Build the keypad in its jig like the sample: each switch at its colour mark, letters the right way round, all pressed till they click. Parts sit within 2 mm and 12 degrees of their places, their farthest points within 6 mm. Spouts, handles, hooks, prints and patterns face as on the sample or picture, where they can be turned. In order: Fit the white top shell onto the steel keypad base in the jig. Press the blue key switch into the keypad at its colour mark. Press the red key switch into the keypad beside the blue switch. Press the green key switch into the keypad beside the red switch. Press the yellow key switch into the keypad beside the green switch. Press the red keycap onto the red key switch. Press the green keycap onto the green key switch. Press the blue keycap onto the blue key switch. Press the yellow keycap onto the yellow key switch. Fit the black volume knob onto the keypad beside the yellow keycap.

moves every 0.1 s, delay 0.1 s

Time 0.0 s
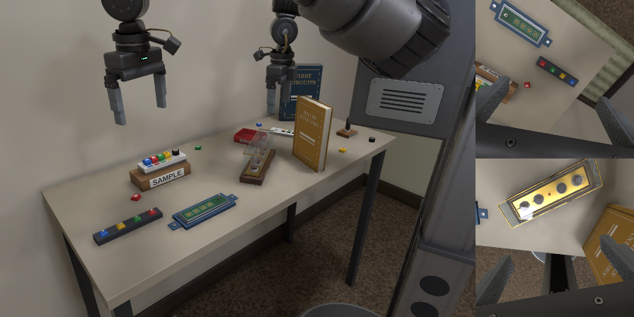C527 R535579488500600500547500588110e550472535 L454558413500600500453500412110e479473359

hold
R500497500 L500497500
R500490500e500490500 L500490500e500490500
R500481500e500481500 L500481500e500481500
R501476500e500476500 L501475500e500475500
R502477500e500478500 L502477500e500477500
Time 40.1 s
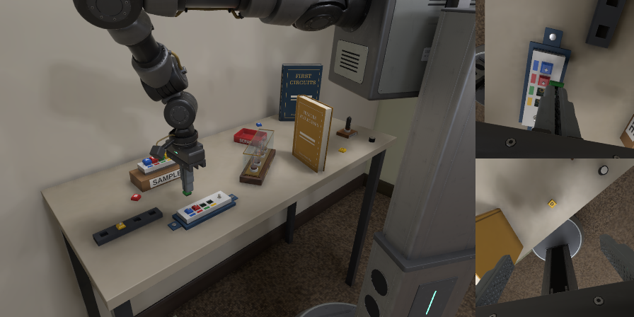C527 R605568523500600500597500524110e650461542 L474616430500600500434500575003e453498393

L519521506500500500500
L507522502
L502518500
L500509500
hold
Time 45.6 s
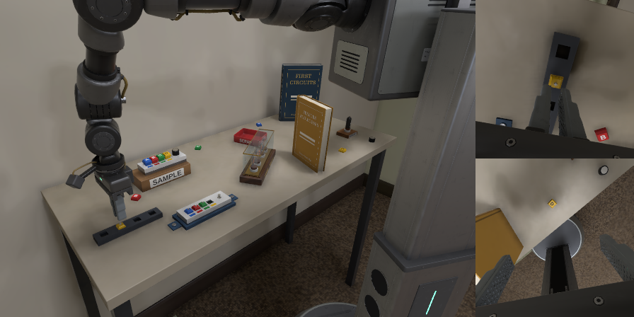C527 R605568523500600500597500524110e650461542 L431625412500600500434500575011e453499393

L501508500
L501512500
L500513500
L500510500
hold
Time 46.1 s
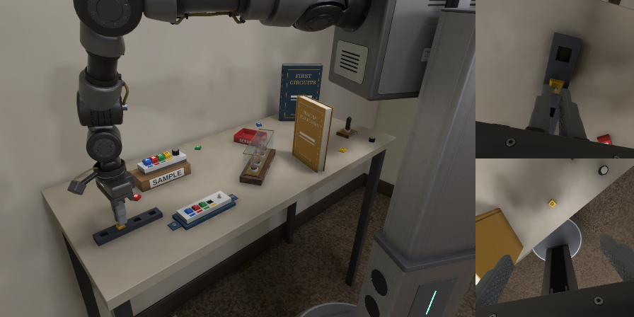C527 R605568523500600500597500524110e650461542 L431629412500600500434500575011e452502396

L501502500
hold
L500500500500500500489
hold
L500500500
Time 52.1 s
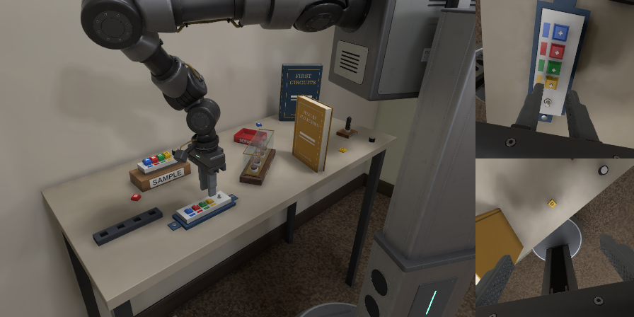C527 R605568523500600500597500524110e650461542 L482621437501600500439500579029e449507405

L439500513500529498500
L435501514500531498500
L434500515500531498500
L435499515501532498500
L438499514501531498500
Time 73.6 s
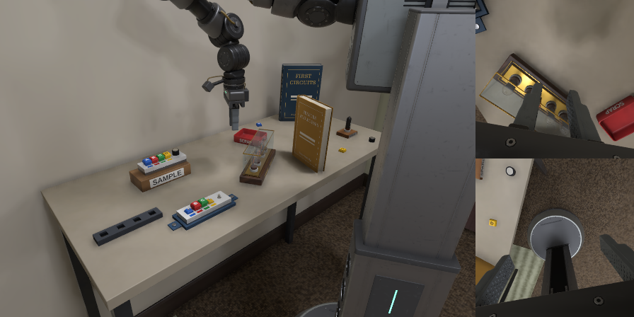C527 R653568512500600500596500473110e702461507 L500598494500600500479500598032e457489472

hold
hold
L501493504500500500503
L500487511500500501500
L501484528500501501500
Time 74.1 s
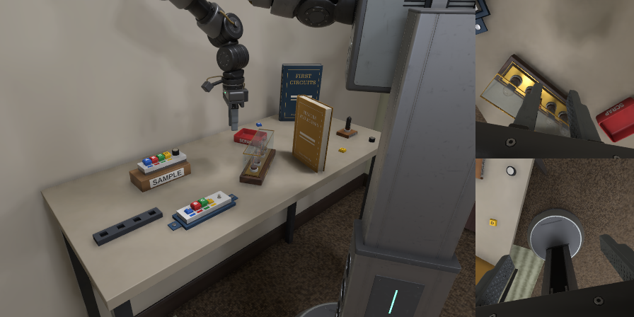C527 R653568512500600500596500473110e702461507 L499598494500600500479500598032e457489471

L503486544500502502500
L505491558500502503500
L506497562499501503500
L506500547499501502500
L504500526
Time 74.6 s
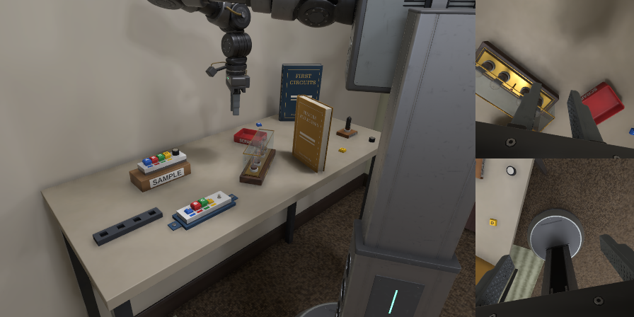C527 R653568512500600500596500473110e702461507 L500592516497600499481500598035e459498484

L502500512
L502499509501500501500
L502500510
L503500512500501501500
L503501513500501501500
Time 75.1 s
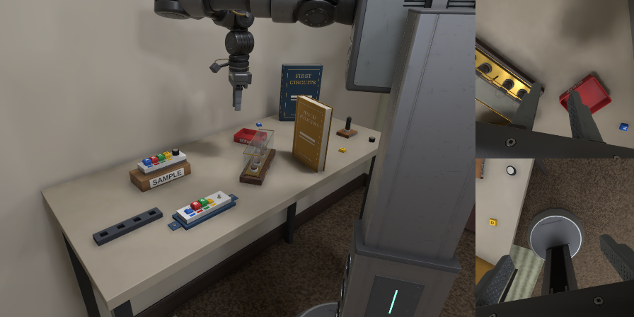C527 R653568512500600500596500473110e702461507 L502592525495600499481500598035e461504491

L502500512
L502500510500500501500
L502500509
L503500510e504504511
Re500499500 L504500518500501501500e507498517
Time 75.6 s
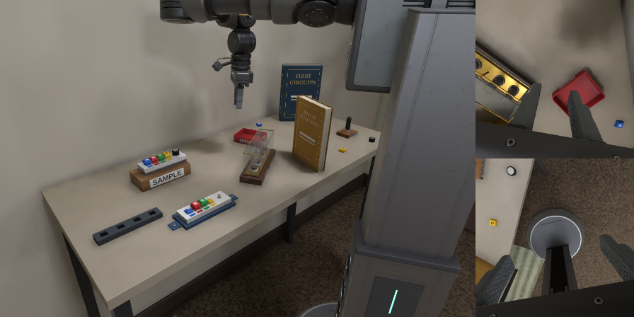C527 R653568512500600500596500473110e702461507 L503592531494600499482500598035e463508496

L507500532500501502500e513496530
L510499545500502503500e520495541
L514497557e528492551
L519499562500502503500e535489555
Re500500500 L523500562500502503500e542483555
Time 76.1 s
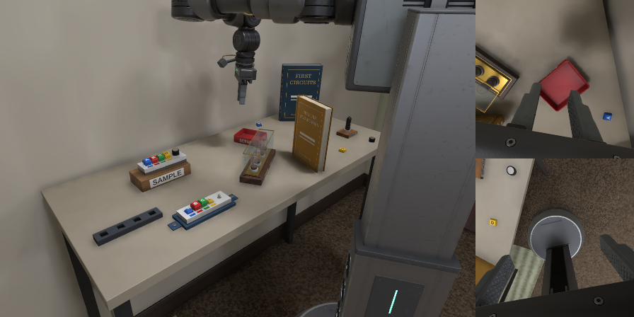C527 R653568512500600500596500473110e702461507 L506592546492600499484500599035e470506510

L525500563500502504500e548479555
L526506562500502504500
L529517561500502504500
L530532558500502503500
L530544554500502503500
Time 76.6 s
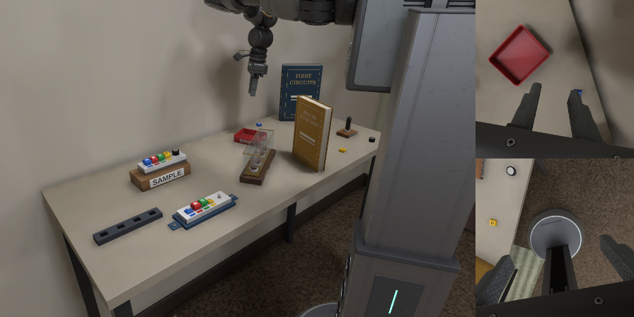C527 R653568512500600500596500473110e702461507 L518595577486599498487500599035e494501536

L525550542
L518551526501501501500
L508542511501501501500
L503530502
L500516499
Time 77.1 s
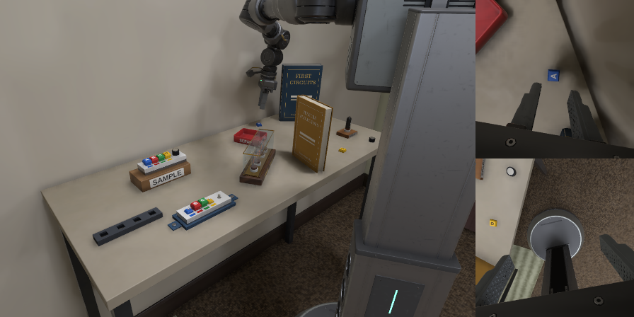C527 R653568513500600499596500473110e702461507 L528616596482598498490501599035e520516549

hold
L500502500
hold
hold
L499500499500496500500
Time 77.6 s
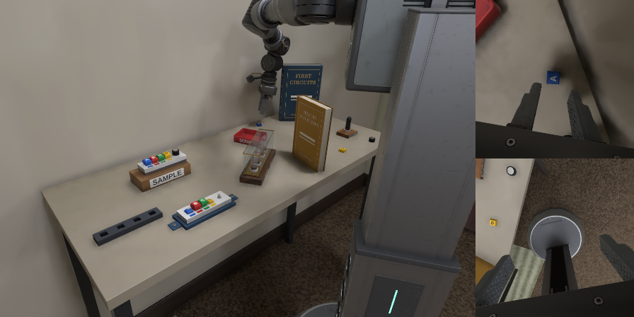C527 R653568512500600500596500473110e702461507 L528620596482598498490500599035e521520549

L498501498500492500500
L497509498500489500500
L497516499500488500500
L498520499500492500500
L500516500
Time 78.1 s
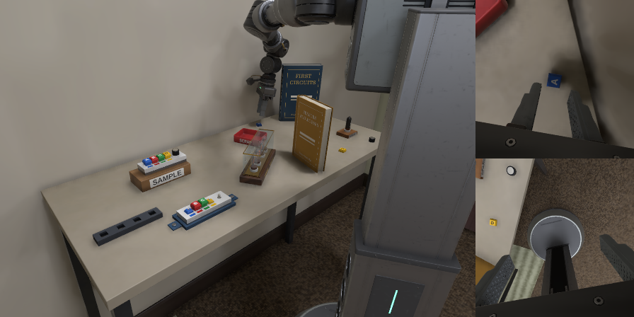C527 R653568512500600500596500473110e702461507 L527624595483598496477500597035e523523549

L500510499
hold
hold
hold
hold
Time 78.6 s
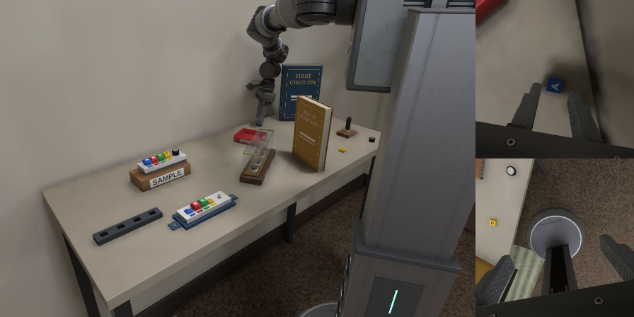C527 R653568512500600500596500473110e702461507 L527628595483598496474500597035e525526549

L500507500
L499514500
L499518500
L499516501
L500511500
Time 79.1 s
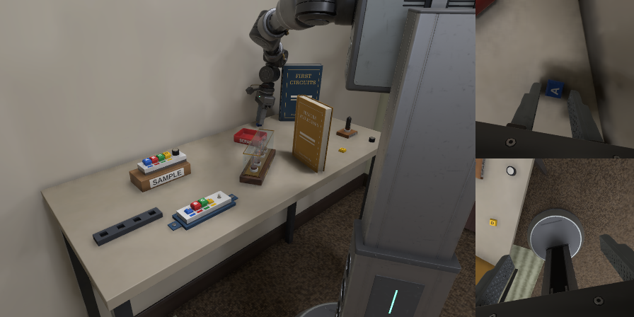C527 R653568512500600500596500473110e702461507 L527633595483598495474500597035e528530549

L501506500
hold
hold
L500500500500500500465
hold
hold
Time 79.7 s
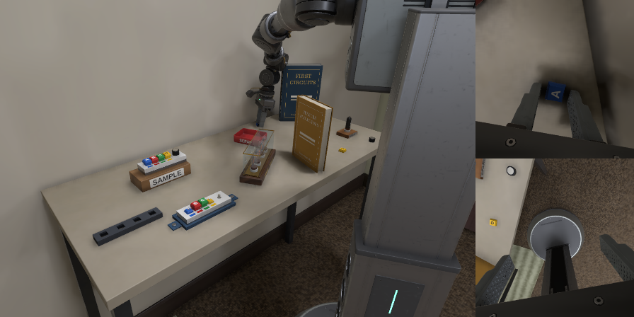C527 R653568512500600500596500473110e702461507 L527636595483598496474500597035e530533548

hold
hold
hold
hold
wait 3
Le499506498
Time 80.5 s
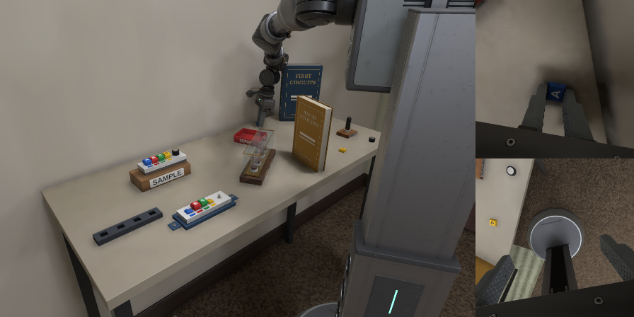C527 R653568512500600500596500473110e702461507 L527636595483598496474500597021e530533548

Le499510496
hold
Le500509497
hold
L499498499e499508497
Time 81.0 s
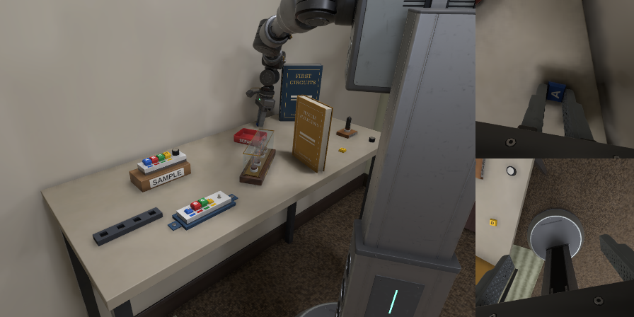C527 R653568512500600500596500473110e702461507 L527635595483598496474500597021e530536547

L500493500
L499485498
L498470495500502500500
L496459488499505499500
L491461474499511498500
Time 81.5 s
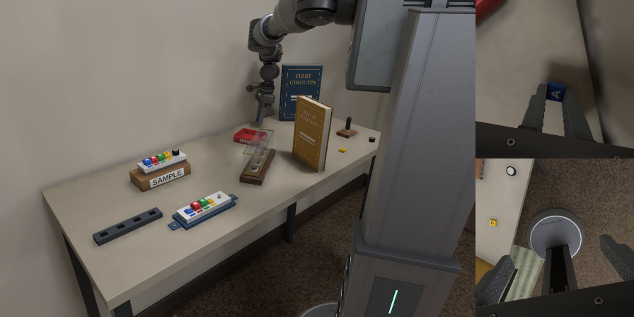C527 R653568513500600499596500473110e702461507 L527630595483598496475500597021e524534546

L487470462498517497500e440476480
L482481449497522496500e437475473
L480492440496526495500e440479467
L478499433497529496500
L478501432497530496500
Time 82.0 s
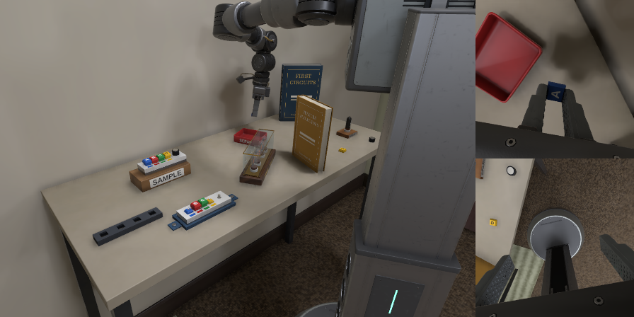C527 R653568512500600499596500473110e702461507 L519617573487599498510503599021e495523535

L478500432498530496500
L478500432498530496500
L478501431498530496500
L478501432498530496500
L477500433499530497500
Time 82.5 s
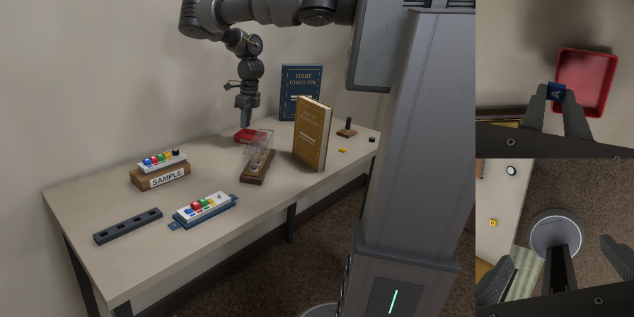C527 R653568512500600499596500473110e702461507 L509617540493600501557503582021e472518512

L477500434500530497500
L478500434500529497500
L478499435501529497500
L478499434501530497500e484467447
L478499435502530497500e489466448
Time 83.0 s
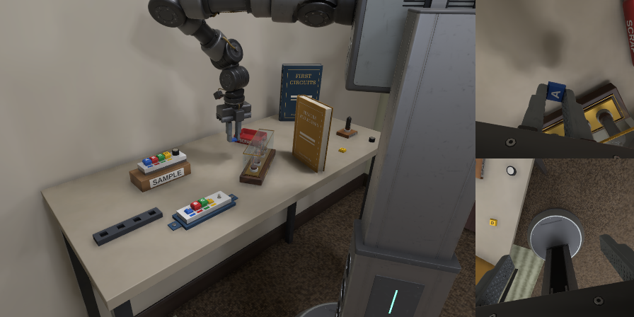C527 R653568512500600499596500473110e702461507 L498617507498600504590500544021e459506486

L479500435502530498500e493468452
L478499435503530498500e497470456
L478500434503531498500e500477458
L477499436504530498500
L482500449503525499500
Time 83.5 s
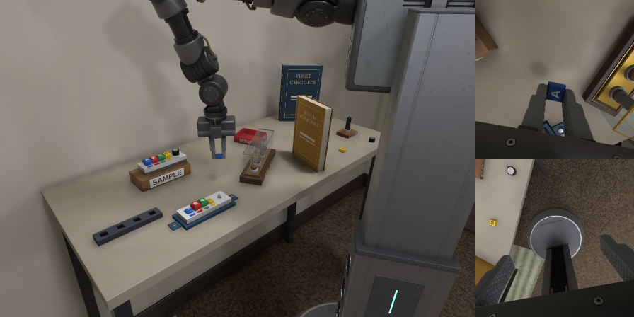C527 R653568512500600499596500473110e702461507 L487617475505600507600496495021e457491463

L488499464502517500500
L493500477501512500500
L493500481501509500500e500500515
L492500482501509500500e499506545
L494501481501509499500e500517556
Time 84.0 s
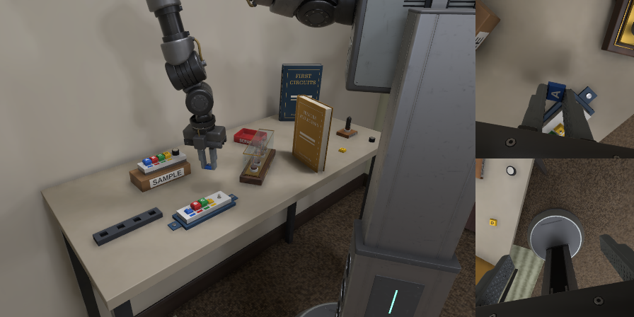C527 R653568512500600500596500473110e702461507 L482616459507599509595496469021e457487456

L494501479502510499500e501526547
L492501474502512500500e502534537
L488499467503514501500e502542528
L488500464503516500500
L486500459504518500500
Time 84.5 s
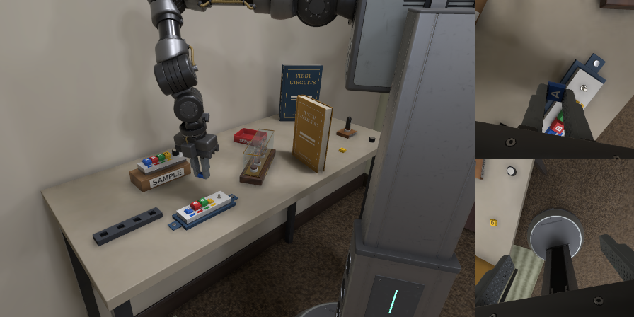C527 R653568512500600500596500473110e702461507 L478617446510599510587496450021e457500478

L483501451504522500500
L484505451504521500500e504558476
L488513463504516500500e503540472
L493519479503509501500e502523477
L497520491501504501500e501511487
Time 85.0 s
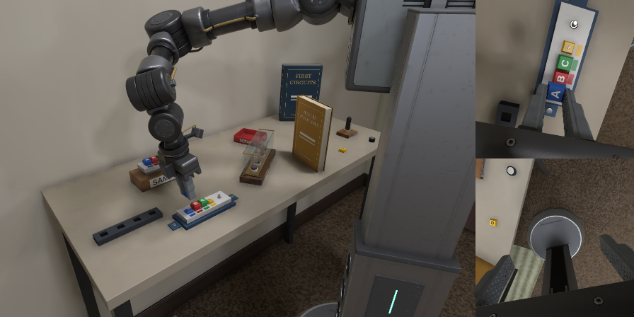C527 R653568512500600500596500473110e702461507 L471620426514598512567500426021e459526473

L499515498e500503494
L500508501e500501498
hold
hold
hold
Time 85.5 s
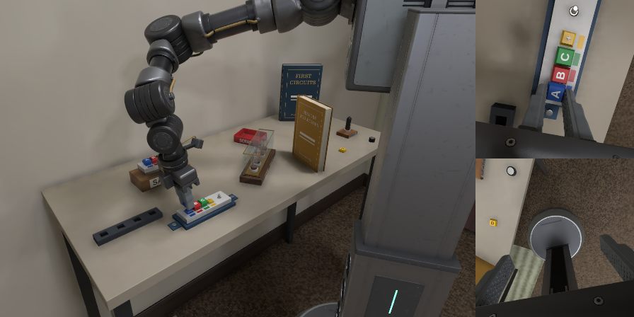C527 R653568513500600499596500473110e702461507 L471625425514598512566500425021e459529469

L500500498
L501501497
L501502498500499500500e499499496
L500504499e499498496
L499505499e499498497
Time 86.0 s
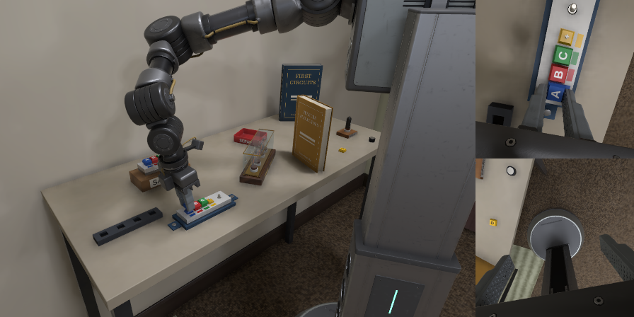C527 R653568512500600500596500473110e702461507 L471626424513598512566500425021e459529468

L500506500e500500498
L500506500e500500498
L500506500e500500498
L500506500e500501497
L501508500e500501498
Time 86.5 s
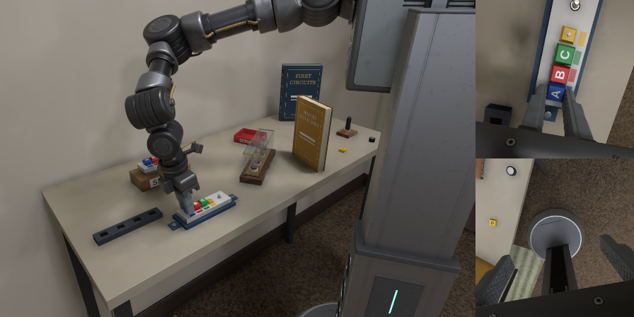C527 R653568512500600500596500473110e702461507 L471628424514598512567500425021e459529467

hold
hold
hold
L500503500
L500500500500500500511
hold
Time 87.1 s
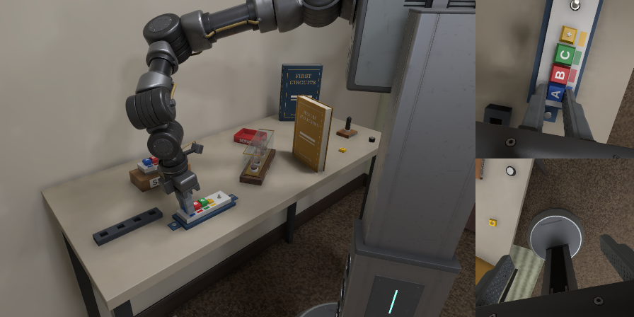C527 R653568512500600500596500473110e702461507 L471628424513598513567500425021e459528466

hold
L501499500
hold
hold
hold
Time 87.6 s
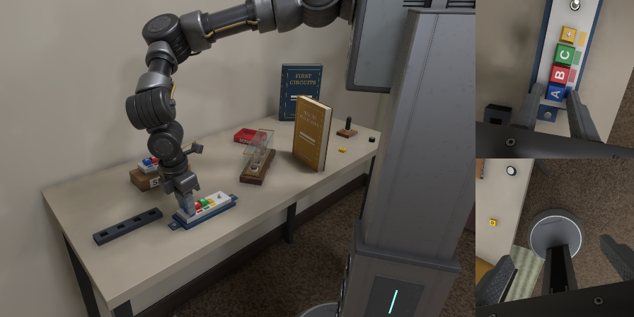C527 R653568512500600500596500473110e702461507 L471628424513598513567501425032e459528466

hold
L500495500
L500491501
L500492500
hold
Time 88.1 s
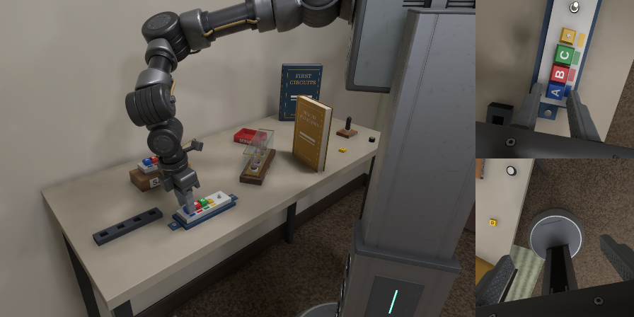C527 R653568512500600500596500473110e702461507 L471626424513598513567501425032e459527467

Le502506504
L502496504500500500503
L504489512
L508482523
L513480536
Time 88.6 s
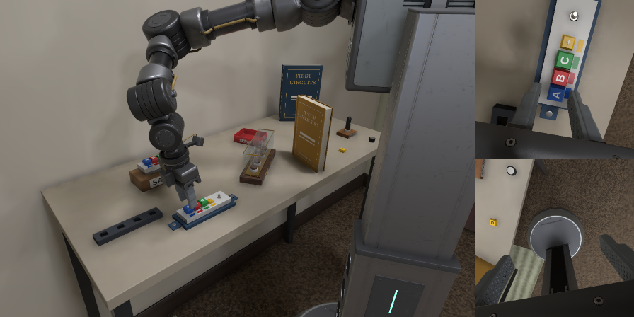C527 R653568512500600500596500473110e702461507 L471624426513598512567501425035e459526469

L517481548
L520481556
L522481561
L523481563
L523482563
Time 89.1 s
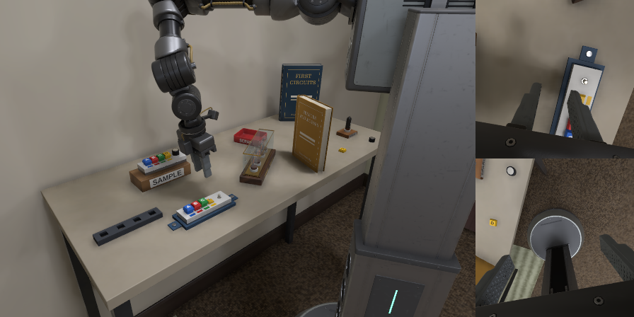C527 R653568512500600500596500473110e702461507 L480613452513598513567501425035e458503482

L524483563
L525483563
L526484563
L527485562499496499500
L528486561498491499500
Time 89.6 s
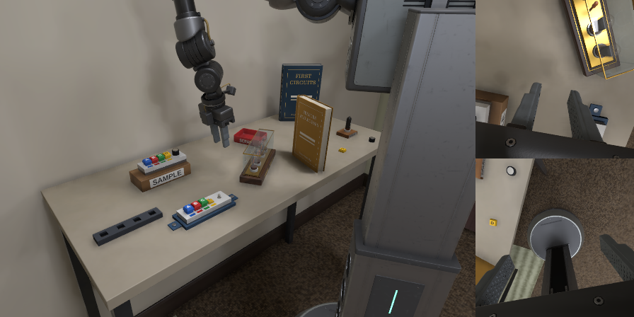C527 R653568512500600500596500473110e702461507 L492605483513598513567501426035e463480488

L530487559496484499500
L534489558495478499500
L535491555495475499500e498520509
L534494547496477500500e490538502
L532496541496479500500e485562496
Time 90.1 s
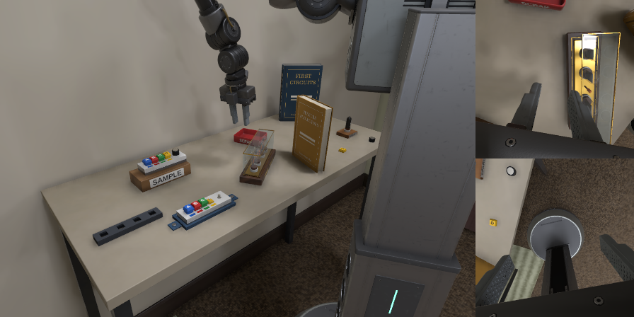C527 R653568512500600500596500473110e702461507 L508600511511599510587495450035e466477494

L526497532497482500500e488573497
L520498525498486501500
L516499518498489501500
L516501516498490501500
L517501516498490501500e512551515
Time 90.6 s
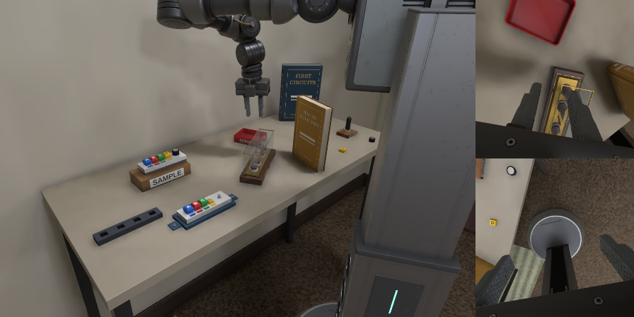C527 R653568512500600500596500473110e702461507 L519599525509599508596493474035e461509492

L518501516498490501500e515530524
L518500515499491501500e515509529
L519501515499491501500e515502530
L518501515499491500500e515497528
L518500515498490500500e516497528
